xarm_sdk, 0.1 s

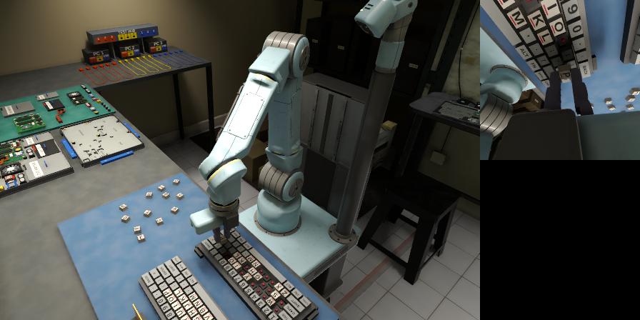R 363 109 928, -1 -1 -100, 99 -15 -1, 15. Camera 672 555 1508, -52 -65 -56, -78 62 1
arm.set_servo_cartesian([362.5, 108.6, 927.6, -179.7, 0.3, 81.5])
arm.set_gripper_position(175)

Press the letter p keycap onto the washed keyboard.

arm.set_servo_cartesian([368.9, 132.3, 919.7, -179.8, 0.2, 88.0])
arm.set_gripper_position(142)
